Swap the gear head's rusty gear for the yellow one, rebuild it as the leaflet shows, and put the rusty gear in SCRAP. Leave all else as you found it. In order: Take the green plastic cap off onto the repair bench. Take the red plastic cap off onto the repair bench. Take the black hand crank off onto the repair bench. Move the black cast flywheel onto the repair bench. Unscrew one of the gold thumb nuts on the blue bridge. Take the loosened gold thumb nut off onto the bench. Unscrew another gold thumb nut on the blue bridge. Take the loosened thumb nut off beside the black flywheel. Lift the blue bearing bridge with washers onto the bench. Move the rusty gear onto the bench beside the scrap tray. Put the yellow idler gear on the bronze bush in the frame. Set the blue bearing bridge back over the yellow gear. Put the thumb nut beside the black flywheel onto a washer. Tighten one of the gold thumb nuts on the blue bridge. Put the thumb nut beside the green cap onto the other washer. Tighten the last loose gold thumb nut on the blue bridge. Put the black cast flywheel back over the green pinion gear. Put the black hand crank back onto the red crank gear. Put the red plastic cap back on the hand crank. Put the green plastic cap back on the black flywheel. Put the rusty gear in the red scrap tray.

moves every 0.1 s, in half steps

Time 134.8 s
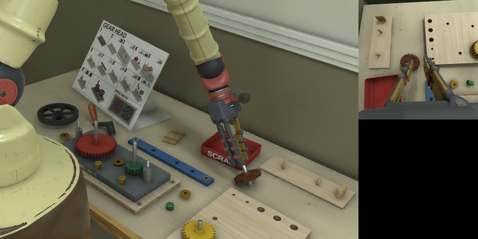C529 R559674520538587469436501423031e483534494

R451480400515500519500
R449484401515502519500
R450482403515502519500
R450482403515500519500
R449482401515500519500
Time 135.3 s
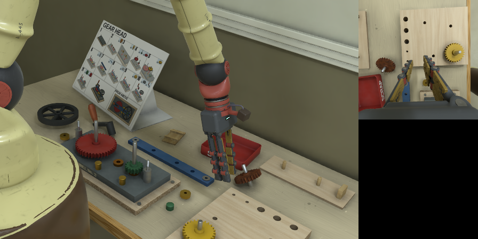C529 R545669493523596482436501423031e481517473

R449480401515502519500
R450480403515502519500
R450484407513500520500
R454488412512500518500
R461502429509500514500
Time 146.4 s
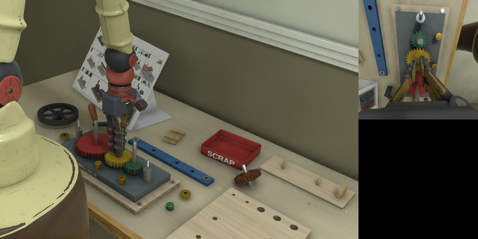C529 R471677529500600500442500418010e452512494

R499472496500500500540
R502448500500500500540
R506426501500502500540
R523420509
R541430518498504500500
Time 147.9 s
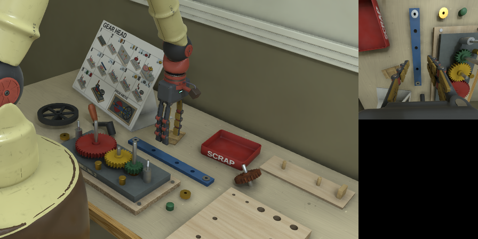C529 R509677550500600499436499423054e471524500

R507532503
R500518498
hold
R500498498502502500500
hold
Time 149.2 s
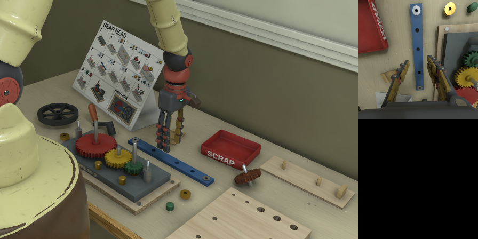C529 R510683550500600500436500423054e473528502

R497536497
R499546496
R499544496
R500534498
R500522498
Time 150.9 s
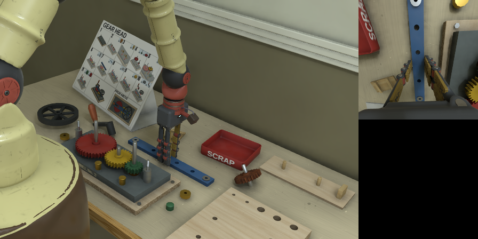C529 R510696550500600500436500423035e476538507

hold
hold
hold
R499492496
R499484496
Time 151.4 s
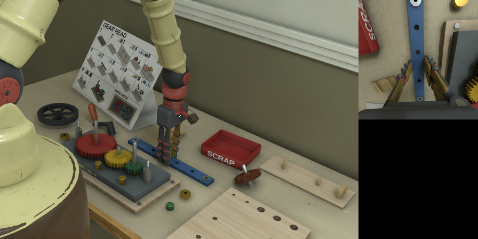C529 R510696550500600500436500423035e476538507

R495468495
R487444495
R471430488
R455422481
R444424478
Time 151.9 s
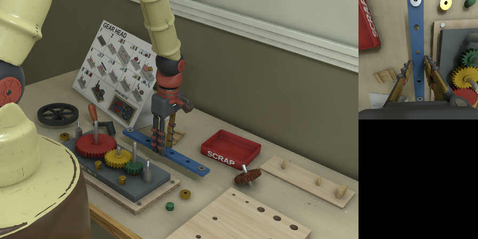C529 R503684548501600500436500423035e470526502

R442428478
R442432478
R442432478
R442432478
R441432476
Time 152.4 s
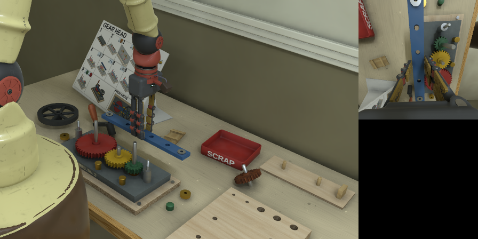C529 R487667542501600500436501423035e456510493

R443432476
R444432478
R446438479
R452448480
R457466483
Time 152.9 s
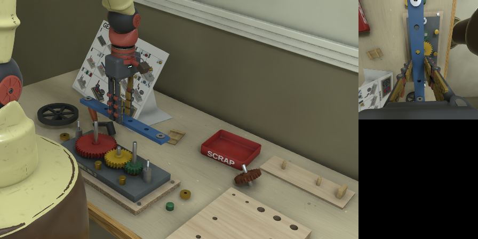C529 R472652536501600500436501423035e444498482

R464484486
R475502489
R486516491
R495520495
R499512496
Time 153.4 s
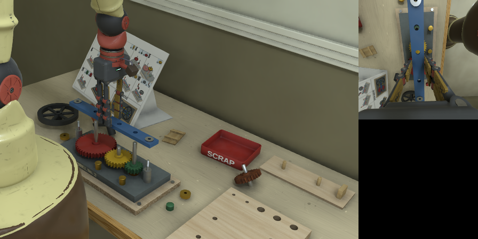C529 R465656534500600500436500423035e442499482

R499502496
R499494496
hold
hold
hold
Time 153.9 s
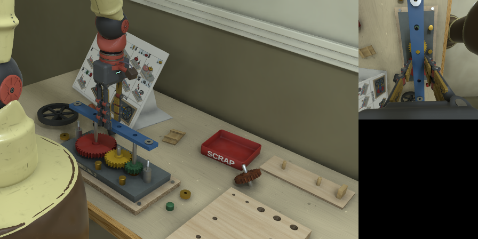C529 R465657533500600500436500423035e442499483

hold
hold
R503490497
hold
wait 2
R500492498
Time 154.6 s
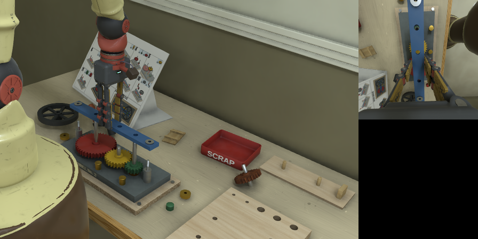C529 R466657534500600500436500423035e443499483

R500494498
R500498498
R500500498
R499502496
R499502496
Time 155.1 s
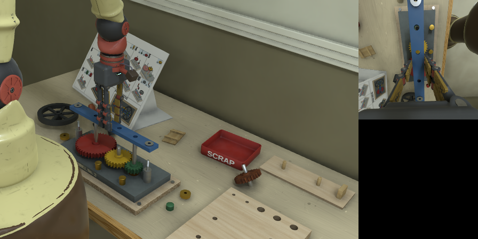C529 R465659534500600500436500423035e443500484

R501502496
R502502498
R502502498
R500502498
R500502498
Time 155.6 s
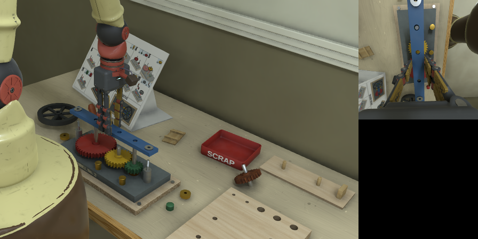C529 R465662534500600500436500423035e444502487

R501502496
R501502496
R501502496
R500502498
R500502498
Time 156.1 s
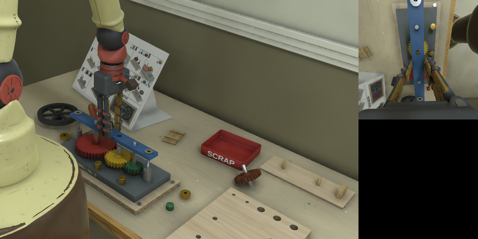C529 R465665534500600500436500423035e445504488

R500502498
R501502496
R501502496
R502502498
R500502498
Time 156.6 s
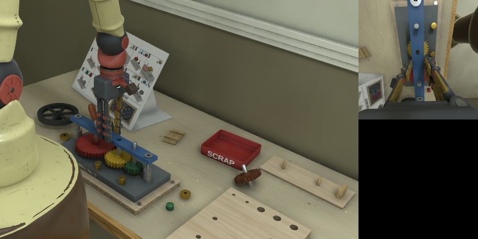C529 R466668534500600500436500423035e446506491

R500502498
R501502496
R501502496
R499502496
R500502498
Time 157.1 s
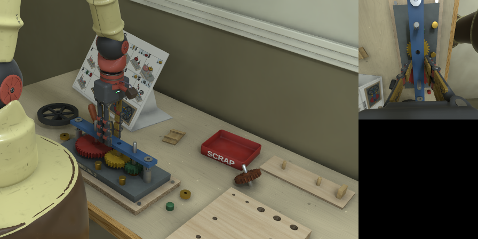C529 R465671534500600500436500423035e447508492

R502502498
R502502498
R501502496
R500502498
R500502498
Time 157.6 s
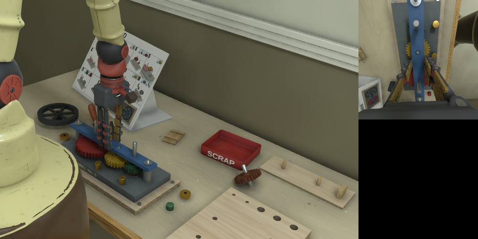C529 R465674534500600500436500423035e447510494

R502502498
R501500496
R501496496
hold
R500494498
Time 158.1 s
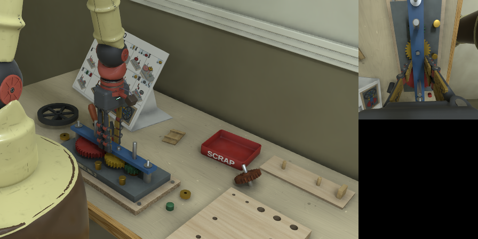C529 R466676534500600500436500423035e448512495

hold
R500500498500500500514
R502498498500500500512
hold
R502496498
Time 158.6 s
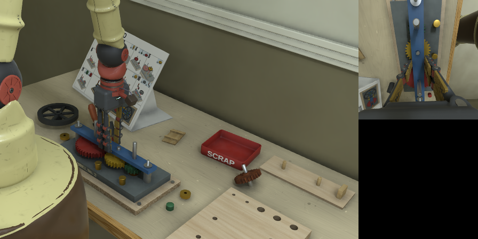C529 R466676534500600500436500423037e448512496

hold
R499494494
R499492494
R499486496
R500476498
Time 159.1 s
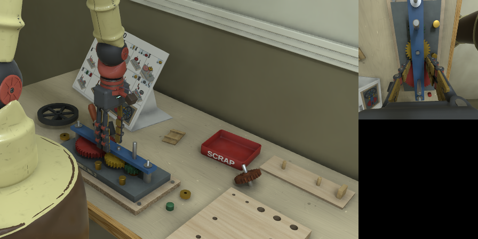C529 R465675534500600500436500423047e448511495

R496448501
R491422506
R476414520
R459422536
R441450556
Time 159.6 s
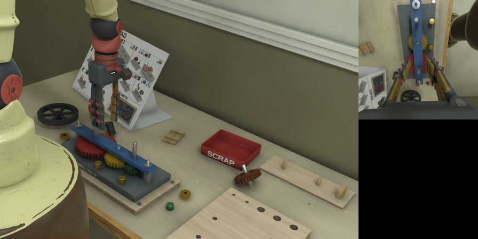C529 R460657538501600500436501423047e440500486

R429482569
R425510570
R427524568
R428532563
R428538561
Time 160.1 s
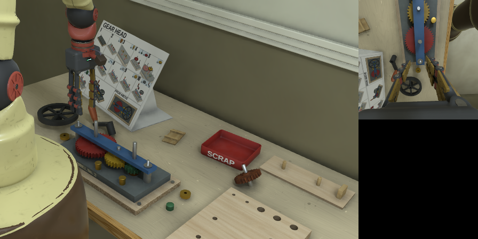C529 R441659557501600499436500423047e430506497

R430544561
R433552558
R443562550
R457570538502502500500
R472566523
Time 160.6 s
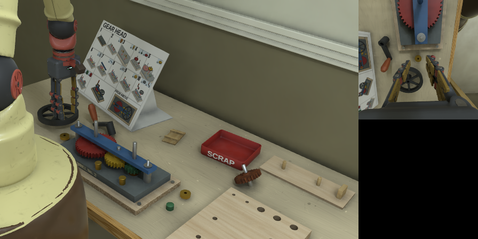C529 R424675572501600499436500424047e422520513

R486556509502500502500
R494538499
R500522498
R500510498
hold
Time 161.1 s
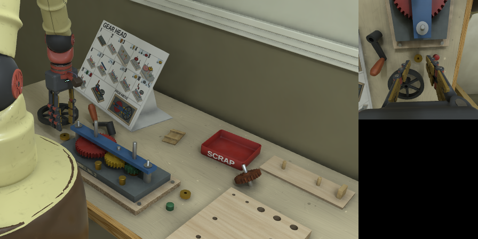C529 R422685574501600499435500424047e421527518

hold
hold
R502504498500500500494
R502512498
R502526498
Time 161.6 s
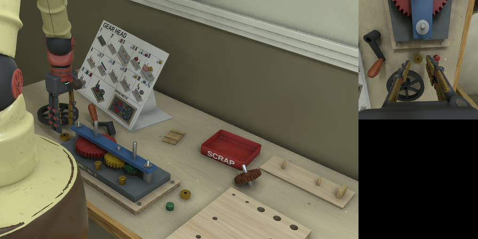C529 R422687574501600499435500424047e421529519

R502534498502500500504
R501536496
R499526496500500502514
R499516496
R502508498
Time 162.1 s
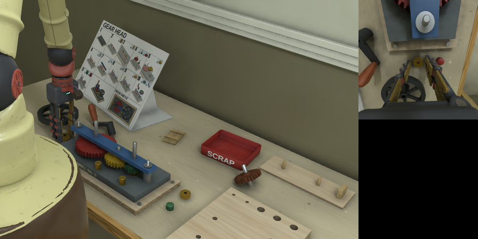C529 R422695575500600499436499424041e421535523

hold
hold
R499496496502500500493
hold
hold
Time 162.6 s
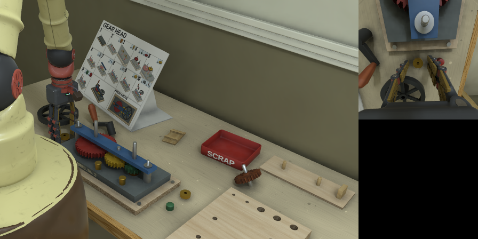C529 R422696574500600500435500424056e421536523

hold
hold
R502496498
hold
hold
R500496498500500500480
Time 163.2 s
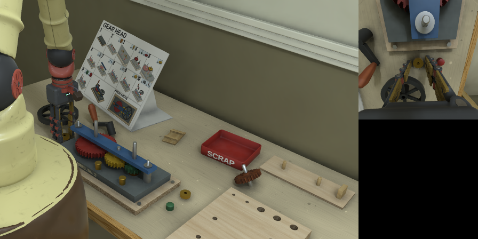C529 R422696574500600500435500424041e421536523

hold
hold
hold
hold
hold
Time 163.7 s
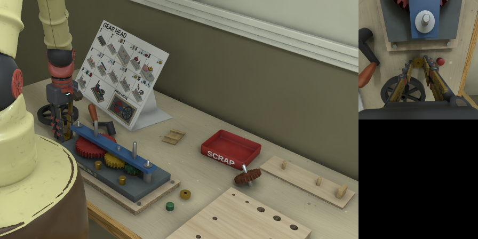C529 R422696574500600500435500424030e421536523

hold
hold
R502496498500498500500
R502488498500496500500
R501478496500492500500
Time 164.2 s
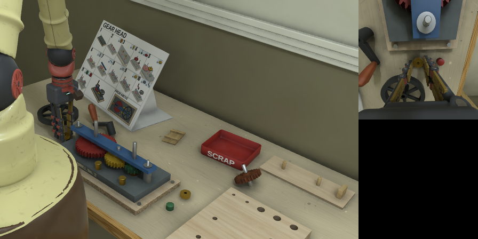C529 R422695574500600500437500422029e421535523

R501464496500484500500
R501454496500476500500
R503446495500468500500
R506444492500464500500
R508442490500464500500
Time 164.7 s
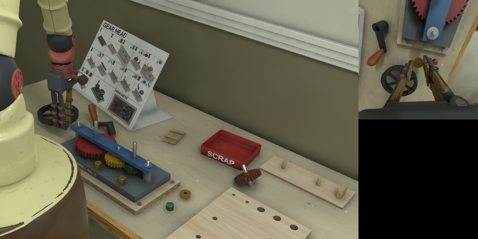C529 R423682573500600500460500408029e421526517

R511444485498466500500
R515446484500466500500
R516448480500464500500
R521452475500464500500
R524456472498464500500
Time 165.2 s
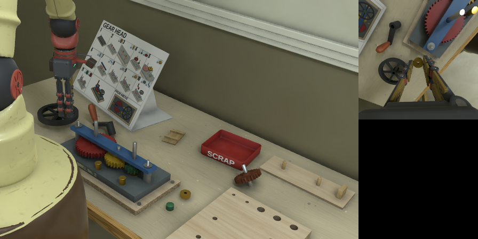C529 R428669568500600500493500400029e424515508

R527460467498466500500
R529464467500466500500
R529472467500468500500
R526478470500472500500
R524488472500476498500
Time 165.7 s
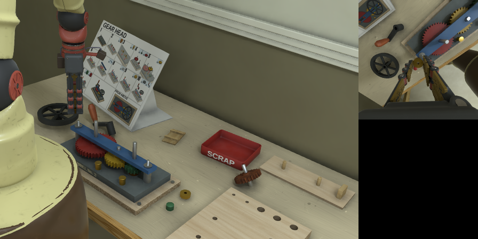C529 R435662560500600501523501403029e428508500

R519496475500478498500
R513508483498482500500
R506514490500488500500
R503514495
R499508496
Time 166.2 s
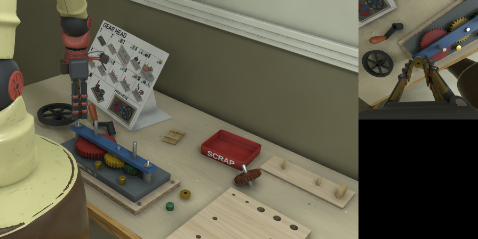C529 R437665558500600500534500406029e429509500

hold
hold
R502496498
hold
hold
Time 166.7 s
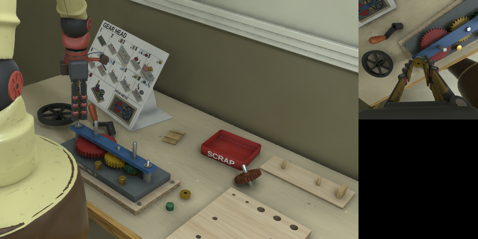C529 R437666558500600500534500406029e429509501

R500498498
R499500496
R501504496
R502506498
R502508498
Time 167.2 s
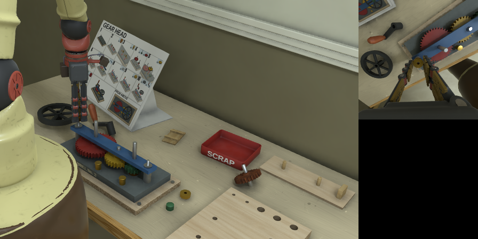C529 R437668558500600500534500406029e429510502

R500508498
R499508496
R502494498
hold
hold
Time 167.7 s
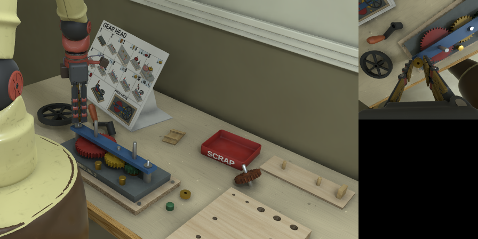C529 R437668558500600500534500406029e429511502

hold
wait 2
R501500496
R501502496
R501504496
hold
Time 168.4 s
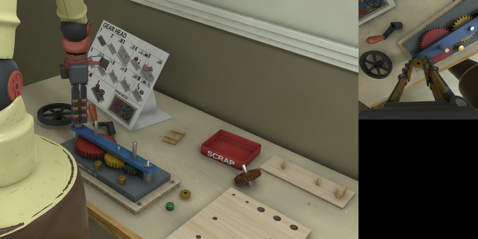C529 R437669557500600500534500406029e429511503

R502500498
hold
R502500498
R502502498
R502502498
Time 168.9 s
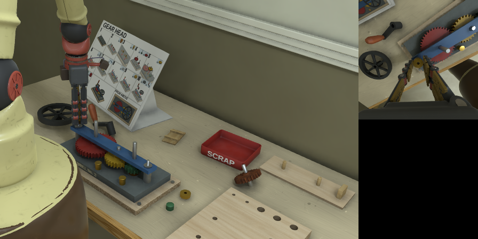C529 R437670558500600500534500406029e430512503

R502502498
R502502498
hold
R502500498
hold
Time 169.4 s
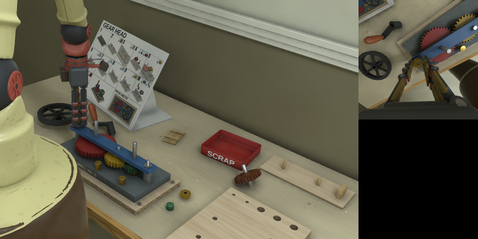C529 R437671558500600500534500406030e430513504

R502502498
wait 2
R503502497
R501502496
hold
R500502498
hold
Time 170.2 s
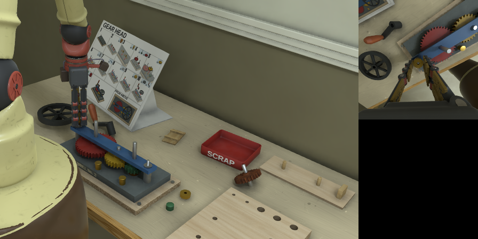C529 R437671558500600500534500406029e430513504

R502502500
hold
hold
R504502499
hold
R506500499
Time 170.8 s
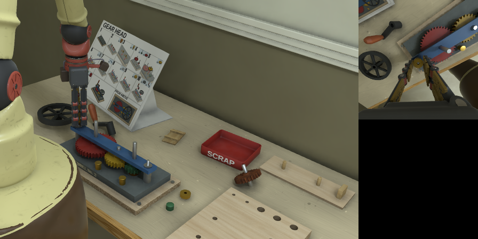C529 R437671558500600500534500406029e430513504

R505500497
R505502495
hold
R503502493
hold
R500500492
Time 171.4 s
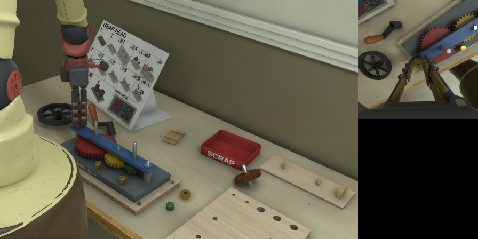C529 R437671558500600500534500406029e430513504

R500502492
R499502494
hold
R497502495
hold
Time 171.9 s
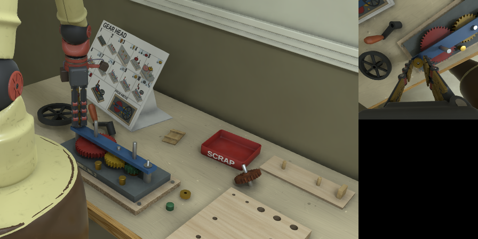C529 R437671558500600500534500406029e429513504

R495504497
R496504499
R498502500
hold
R498502502
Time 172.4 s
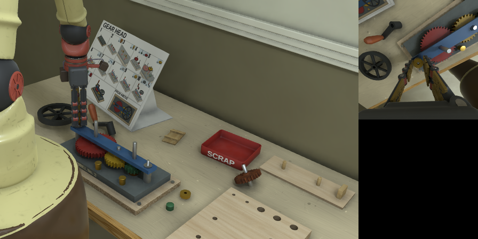C529 R437671558501600500534500406029e429513504

R499502504
R501502504
R503502503
R505502503
R506500499
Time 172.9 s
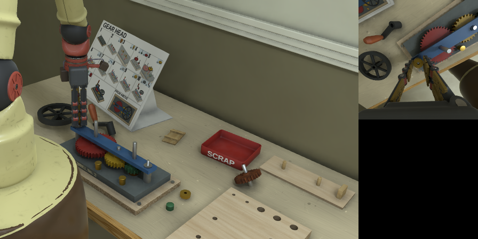C529 R437671558500600499534499406029e430513505

R505500497
R503500495
R503502493
R501500494502502500500
R503502493
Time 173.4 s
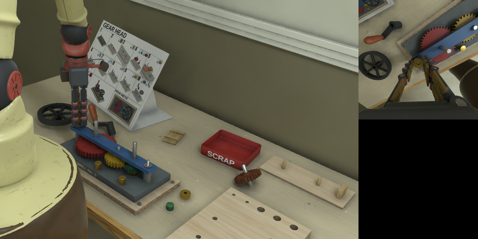C529 R437671558500600500533500406029e430513504

R505502493
R504502491
R504502489
R503502487
R505502485
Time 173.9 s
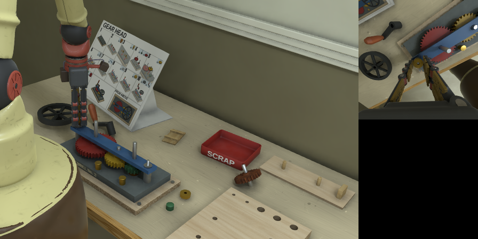C529 R437671557500600501533501406029e430512503

R502504483
R498504484
R497504486498500500500
R495506489
R495508489
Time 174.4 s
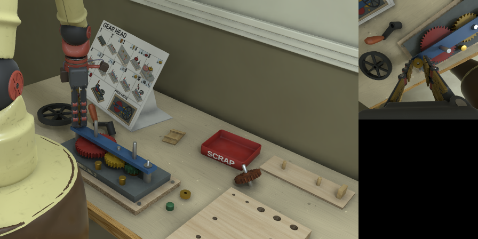C529 R437671557500600502533502406029e430512503

R496508491
R496508493
hold
R500496498500500500500
hold
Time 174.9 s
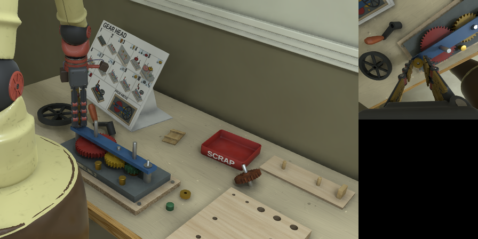C529 R437671557500600501533501406029e429513503

hold
hold
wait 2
R500496498500502500500
R500496498500504500500
R500496498500510500500
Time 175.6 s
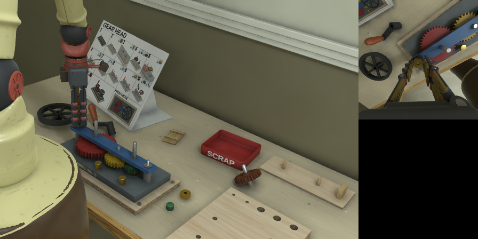C529 R437671557500600501531501405029e429513503

R500496498500548500500
R500496498500588502500
R500498498500606502500
R500498498500608502500
R500498498500608502500
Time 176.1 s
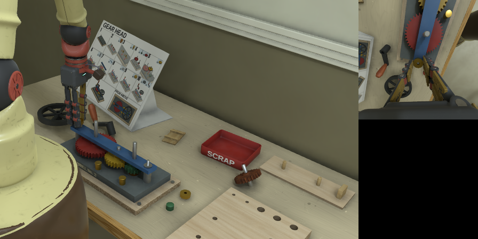C529 R437671558500600501449501414029e429513504

R500498498500610502500
R500498498500610502500
R500498498500608502500
R500498498502608502500
R500498498502608502500
